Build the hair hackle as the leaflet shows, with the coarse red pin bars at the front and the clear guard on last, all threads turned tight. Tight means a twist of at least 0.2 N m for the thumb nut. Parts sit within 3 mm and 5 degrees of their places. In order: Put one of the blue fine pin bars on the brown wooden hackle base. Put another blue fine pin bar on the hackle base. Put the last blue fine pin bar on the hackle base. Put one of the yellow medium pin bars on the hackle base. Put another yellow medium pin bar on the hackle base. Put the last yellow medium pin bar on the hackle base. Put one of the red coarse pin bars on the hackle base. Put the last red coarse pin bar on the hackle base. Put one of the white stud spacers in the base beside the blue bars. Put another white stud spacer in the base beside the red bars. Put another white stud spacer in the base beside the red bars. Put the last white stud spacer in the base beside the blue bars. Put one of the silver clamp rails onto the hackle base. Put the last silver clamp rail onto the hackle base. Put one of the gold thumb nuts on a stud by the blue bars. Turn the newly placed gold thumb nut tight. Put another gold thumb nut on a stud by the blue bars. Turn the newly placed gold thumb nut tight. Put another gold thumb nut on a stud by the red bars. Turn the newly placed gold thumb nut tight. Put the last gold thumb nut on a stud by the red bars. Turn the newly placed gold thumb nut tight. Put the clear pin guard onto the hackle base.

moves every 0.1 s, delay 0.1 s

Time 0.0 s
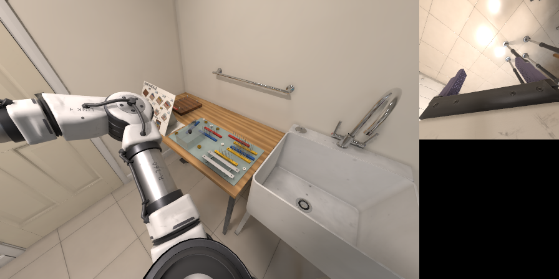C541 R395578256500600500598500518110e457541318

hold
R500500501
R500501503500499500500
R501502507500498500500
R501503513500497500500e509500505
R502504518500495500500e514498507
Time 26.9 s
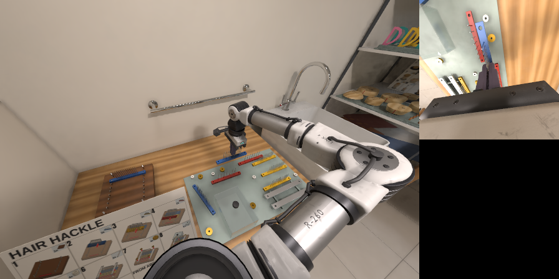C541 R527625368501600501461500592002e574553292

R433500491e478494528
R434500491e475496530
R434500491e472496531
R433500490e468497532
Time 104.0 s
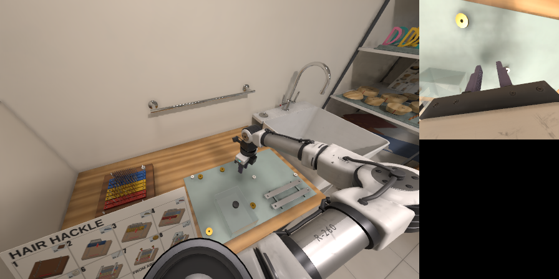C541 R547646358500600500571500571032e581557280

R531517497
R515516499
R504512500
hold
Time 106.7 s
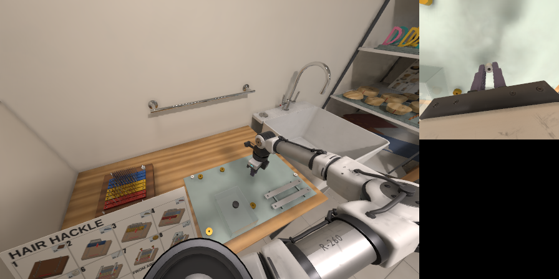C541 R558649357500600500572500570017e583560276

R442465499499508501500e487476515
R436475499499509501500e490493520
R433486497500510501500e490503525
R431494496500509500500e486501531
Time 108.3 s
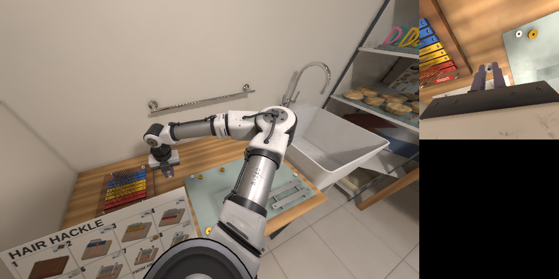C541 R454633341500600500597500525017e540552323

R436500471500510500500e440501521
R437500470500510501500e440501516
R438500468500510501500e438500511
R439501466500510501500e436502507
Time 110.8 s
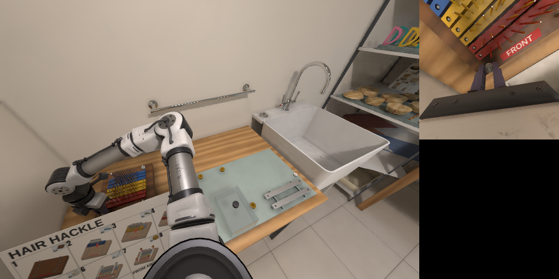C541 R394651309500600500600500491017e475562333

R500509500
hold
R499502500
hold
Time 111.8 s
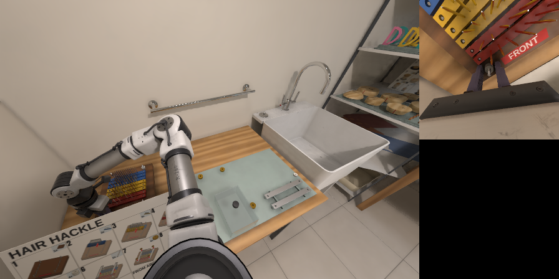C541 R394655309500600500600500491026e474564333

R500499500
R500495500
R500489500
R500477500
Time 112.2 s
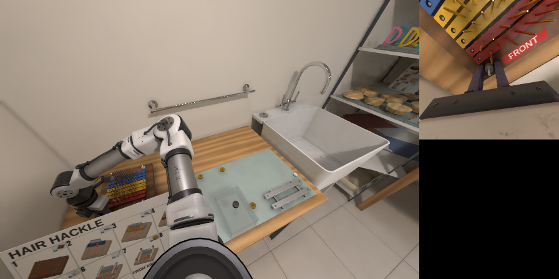C541 R394653309500600500600500491025e475564333

R500464500e507479498
R502459501500499500500e508476497
R505465503500498500500e511480498
R515476509500495500500e520487501
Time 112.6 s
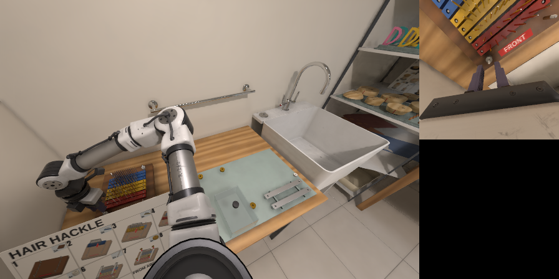C541 R394641309500600500600500492025e477558332

R530486517500490500500e535491504
R545493525500485500507e549493505
R554496531500481500500e559497504
R559498534500479500500e564498500
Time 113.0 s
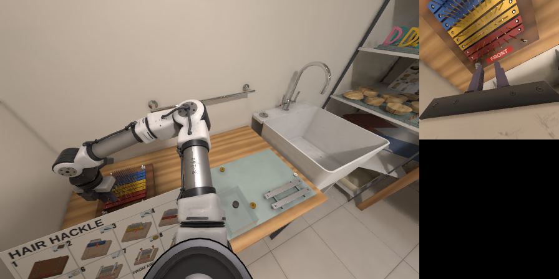C541 R407635316500600500600500507025e490553334

R561499535500479499500e565500496
R561500534500479499500e563500491
R560500534500479499500e561503488
R560501534500478500500e558504484
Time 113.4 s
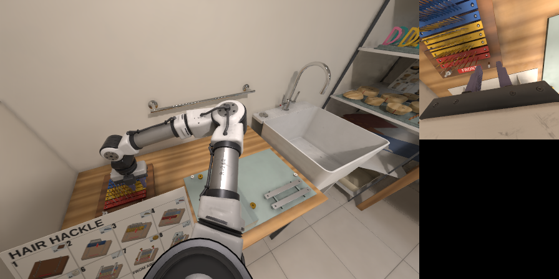C541 R432635330500600500593500536032e516553332

R560500534500478500500e556503480
R560503534500479500500e552505478
R560506534500479499500e546508478
R558514534501480499500e541512479
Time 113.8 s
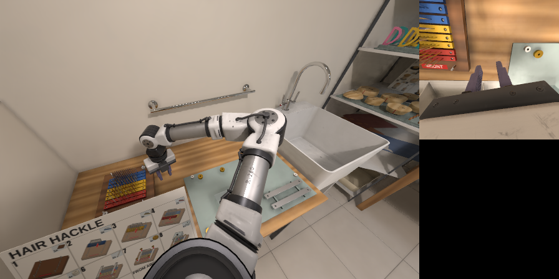C541 R455636344499600500579501562032e539555325

R556522532501480499500e534515481
R546529526500483500500e527518485
R533534519500488500500e516519492
R519532511500493500500
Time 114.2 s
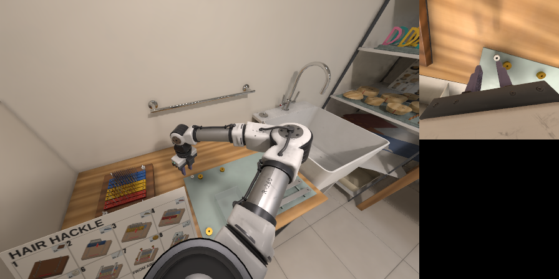C541 R476645355499600499561501579032e553561317

R508524505
R502514502
hold
hold
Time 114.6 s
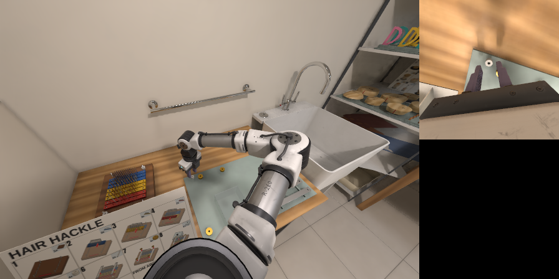C541 R479653357500600499557501582032e555566317

hold
R500504499
R500509499501500499500
R500514499
R500515500
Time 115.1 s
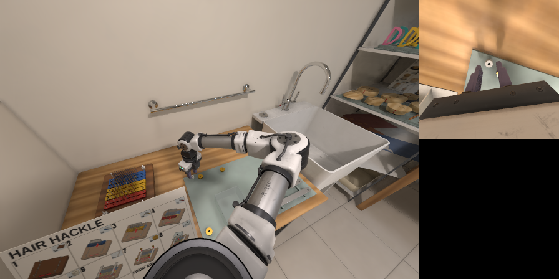C541 R479655357500600500557500582032e555567317

R500513500
R499509500500500500468
hold
hold
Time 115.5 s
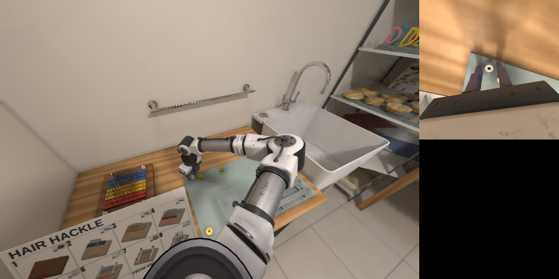C541 R479660357501600500557499582032e555570318

hold
hold
hold
R500499500
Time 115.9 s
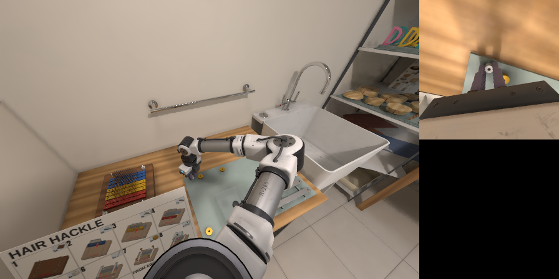C541 R479660357501600500557499582016e554571318

R500493500
R499484499500501500500e501488498
R494469496500504500500e501481497
R487457491500508500500e497475498
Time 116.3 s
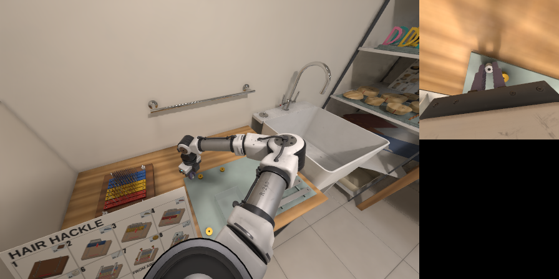C541 R479658357500600500558499582016e555569318

R476452482500514500500e491472501
R465454474499521500500e483471506
R455463468499526500500e474475512
R449474465499530500500e467480516
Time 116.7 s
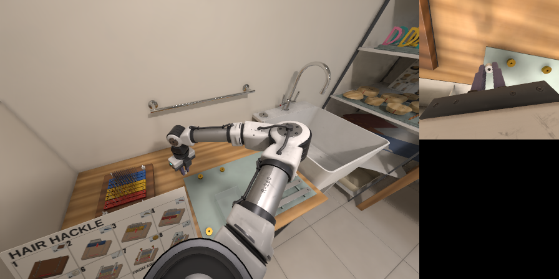C541 R470640350500600501572499570016e551558318

R446487462500532501500e459486519
R445496462500533501500e455489520
R446502462500532501500e451492520
R448506463499531501500e449496518
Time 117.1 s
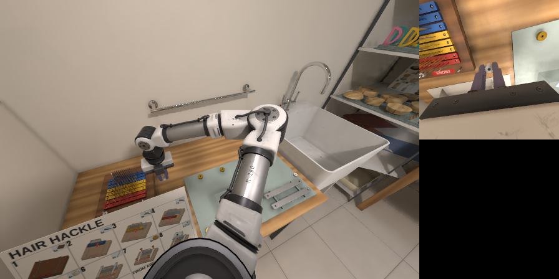C541 R449633336500600501594499533016e536551325

R456510468499527501500e453499514
R465512475500522500500
R479513486500513500500
R491512494500506501500
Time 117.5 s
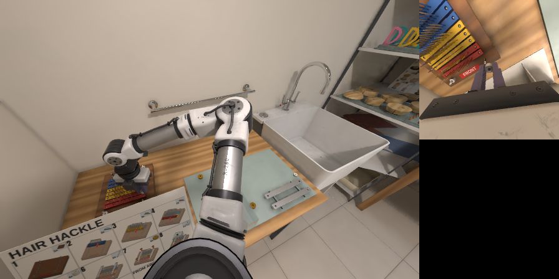C541 R430637322501600500600499494016e514551332

R499508499
hold
hold
hold
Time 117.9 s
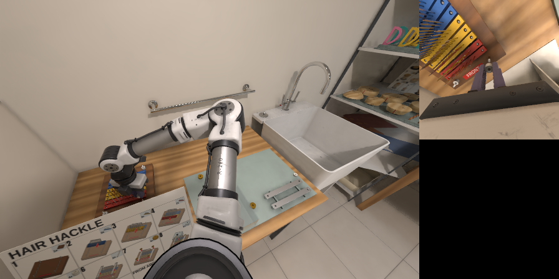C541 R429640321500600500600500491016e514552332

R500506500
R500512499
R499516499
R500515500
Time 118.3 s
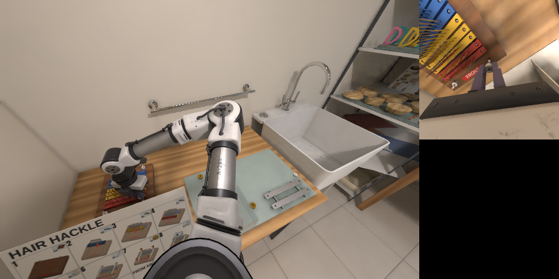C541 R429643321500600500600500491016e514553333

R500513500
R500510500
R500511500
R500513500e495503501
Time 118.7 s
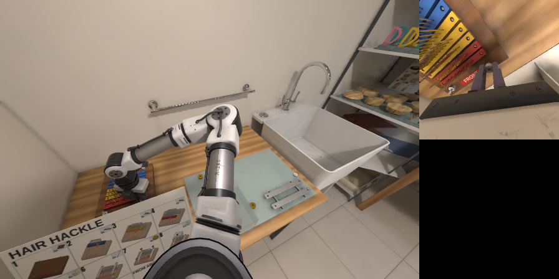C541 R429648321500600500600500491016e513557334

R500516500e495506502
R500517501e494508502
R500514500
R500509500
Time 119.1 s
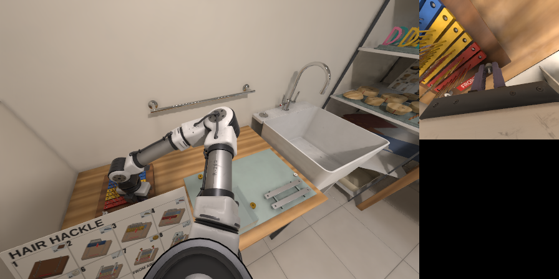C541 R429654321500600500600500491016e511559335

R500504500
hold
hold
R500503500500500499510
R500503500500500500509
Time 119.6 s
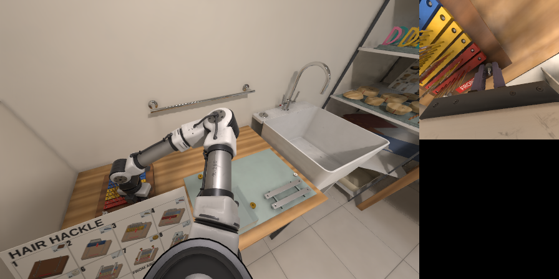C541 R429655321500600500600500491016e510560335

hold
hold
hold
hold
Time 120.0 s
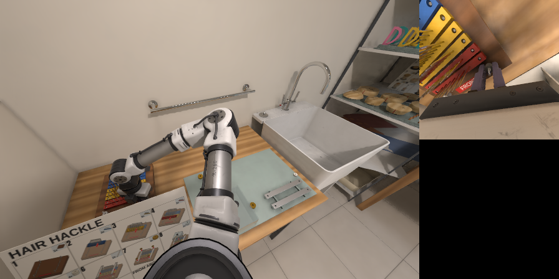C541 R429655321500600500600500491016e511560335

hold
hold
R500496500
R500489500
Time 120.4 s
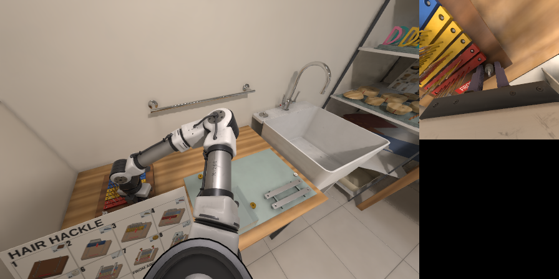C541 R429655321500600500600500491025e511560335

R501480500
R501473501500499500500
R509475505500496500500
R523484512500491499500e525488492
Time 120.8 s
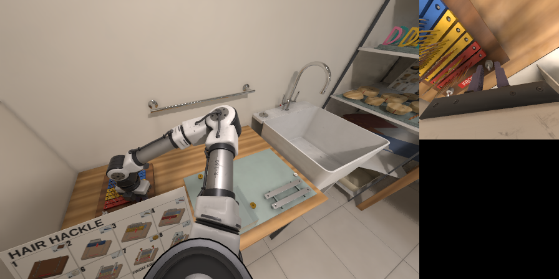C541 R429647322500600500600500492025e514556333

R539494520500486499507e540492489
R551498526500481500500e551494483
R559498529500478500500e558497478
R562499529500477500500e558498473
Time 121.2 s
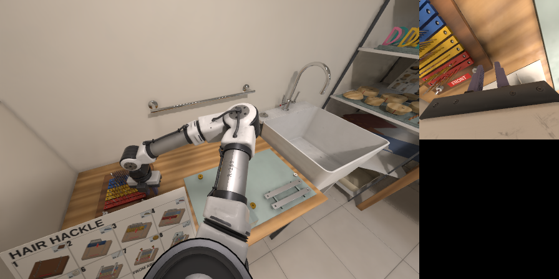C541 R443645328500600500600500509025e527554330

R563499529500476500500e554499470
R564500527500476499500e550500468
R565500525500476499500e546500466
R565500524500476499500e542501465
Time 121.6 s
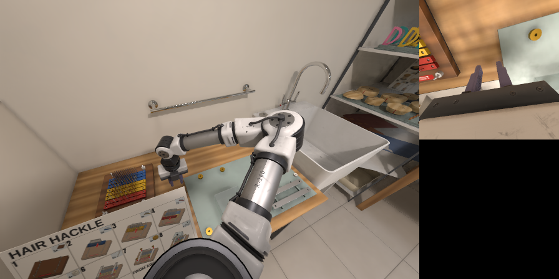C541 R468644340500600500591500541032e550553318

R565500523500476500500e538502464
R565500521500475500500e534503464
R566501519500475499500e532505464
R567500518501475499500e527504465
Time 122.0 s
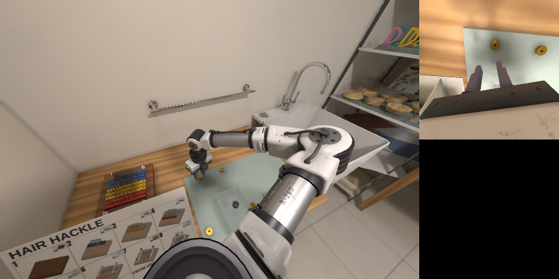C541 R494644349499600500573501569032e566554303

R567500517501476499500e523504467
R567500515500476500500e520506469
R567500514500476500500e518508471
R568500513500475499500e515508474
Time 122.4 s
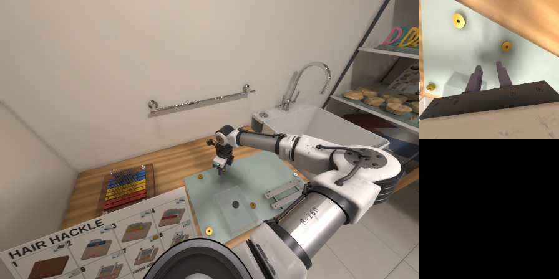C541 R521644356500600500546500589032e576556290

R569500510500475499500e513508476
R568500509500475499500e511509479
R569500508501476500500e510510480
R569500506501476500500e508510484
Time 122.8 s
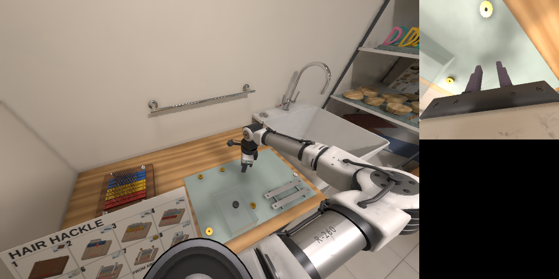C541 R552644360500600500509500600032e582561278

R569500504500476499500e506510488
R568499503500476499500e505511490
R568501502500476499500e504513493
R569502501501476499500e503513496
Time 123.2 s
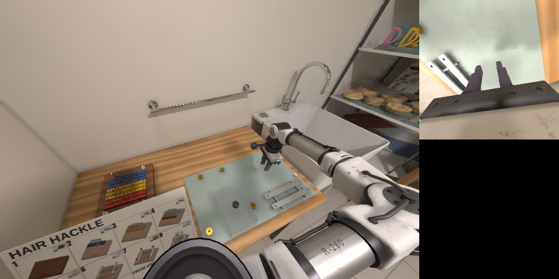C541 R576644362500600500481500598032e584565275

R568505499501476499500e501512501
R567507498500476499500e499514506
R560512497500479499500e498517509
R549516497500483500500e497519510
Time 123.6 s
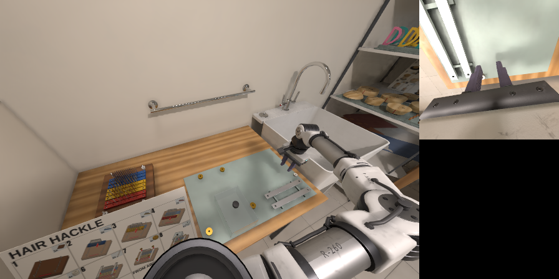C541 R603645361500600500450500587032e585570275

R533518498500489500500e499518509
R516516500501494499500e499512506
R504513501e500507503
hold
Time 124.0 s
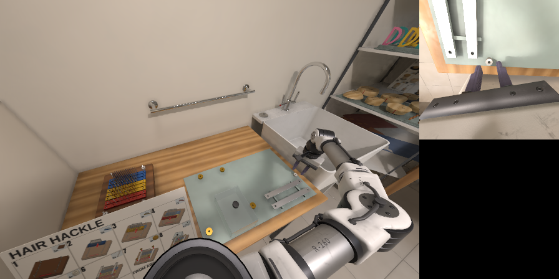C541 R618652360499600500436500577032e584577278

hold
hold
hold
R499505500
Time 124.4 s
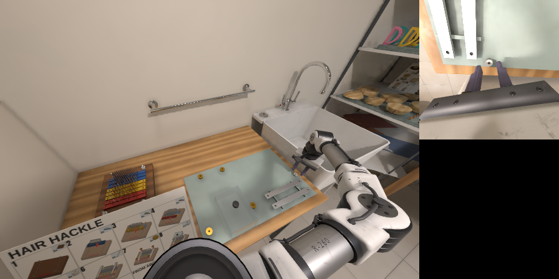C541 R618653360500600500436500577032e584577278

R499510500
R499515500
R500515500
R500513500
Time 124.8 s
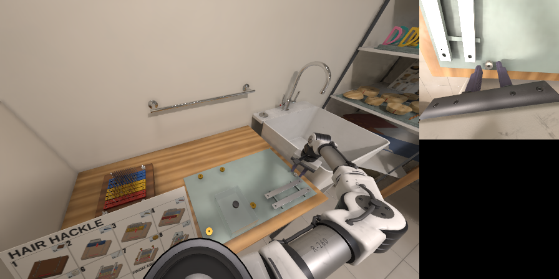C541 R618657360500600500436500577032e584579278

R501509500499500500468
R500505500
hold
hold
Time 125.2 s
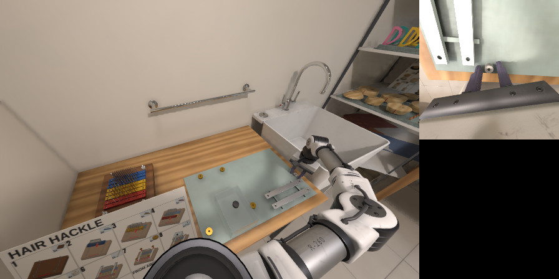C541 R618661360500600500436500577032e583582280

hold
hold
R500499500
R500493500
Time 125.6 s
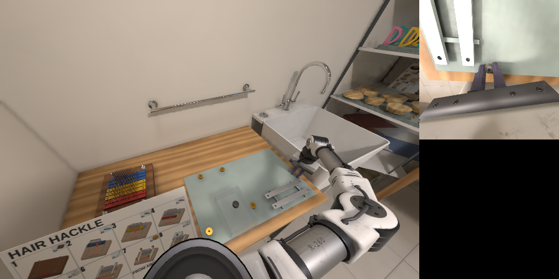C541 R618661360500600500436500577017e583582279

R498484500
R493469500500501500500
R484458500500503500500e503472489
R469451499500506500500e503463484
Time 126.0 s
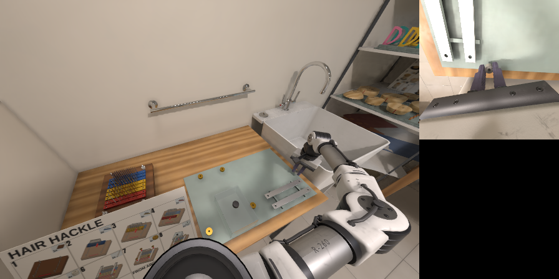C541 R616652360500600500436500577017e584579278

R454453499500508500500e502463484
R441462498500510501500e501469485
R433473499500511501500e499474490
R428486498499512501500e498482496
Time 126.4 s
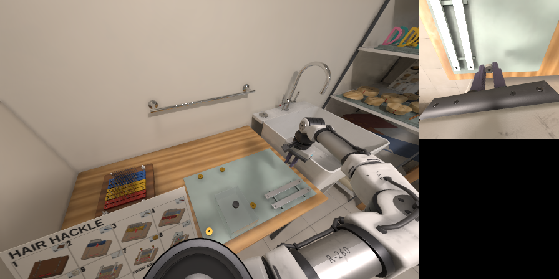C541 R597635360501600500446500584017e585565272

R427495499499513501500e497487501
R426500499500513501500e495487507
R426500499500513501500e494488511
R425500498500513501500e492490517
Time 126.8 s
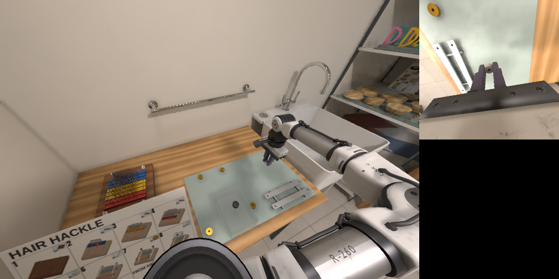C541 R568633359501600500462500592017e584558271

R425500499500513501500e490491522
R426501499500513501500e487491527
R427500499500513501500e485492530
R427500499500513501500e482492534
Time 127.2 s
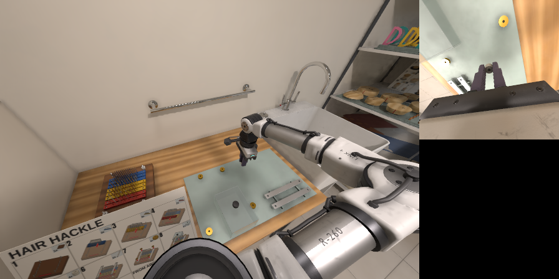C541 R538633359500600500479500598017e580553279

R426500498500513500500e478493538
R426500498499513500500e475495540
R427500498500513501500e472499541
R427500499500513501500e472510542
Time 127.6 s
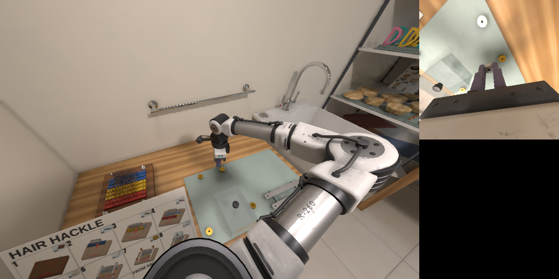C541 R509633358501600500497500600017e571550294

R427500499500513501500e468513543
R427500499500513501500e461508543
R427499499500513500500e454500541
R427500498500513500500e449500539
